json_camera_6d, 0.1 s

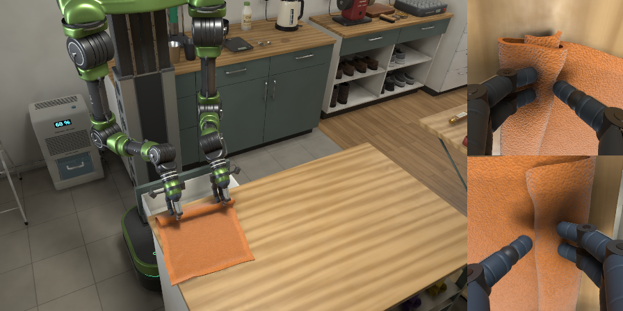R -213 218 1422, 4 85 52, -45 -45 77, 24, tips 0 -21 146, 12 20 147, -12 20 147. L -43 176 1481, 4 86 51, 45 44 -78, 16, tips 0 17 145, 12 -16 146, -12 -16 146. Base. Camera 1901, 2 -78 -62
{"right": {"position": [-0.213, 0.218, 1.422], "rotation": [-0.891, 0.266, -0.369, -0.453, -0.448, 0.771], "gripper": 0.024, "thumb": [0.000, -0.021, 0.146], "index": [0.012, 0.020, 0.147], "middle": [-0.012, 0.020, 0.147]}, "left": {"position": [-0.043, 0.176, 1.481], "rotation": [0.891, -0.262, 0.371, 0.452, 0.439, -0.776], "gripper": 0.016, "thumb": [0.000, 0.017, 0.145], "index": [0.012, -0.016, 0.146], "middle": [-0.012, -0.016, 0.146]}, "base": [0.000, 0.000, 0.000]}

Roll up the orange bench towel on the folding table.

{"right": {"position": [-0.214, 0.217, 1.422], "rotation": [-0.891, 0.266, -0.368, -0.453, -0.448, 0.771], "gripper": 0.024, "thumb": [0.000, -0.022, 0.146], "index": [0.012, 0.020, 0.147], "middle": [-0.012, 0.020, 0.147]}, "left": {"position": [-0.043, 0.176, 1.481], "rotation": [0.891, -0.262, 0.371, 0.452, 0.439, -0.777], "gripper": 0.016, "thumb": [0.000, 0.018, 0.145], "index": [0.012, -0.017, 0.146], "middle": [-0.012, -0.016, 0.147]}, "base": [0.000, 0.000, 0.000]}
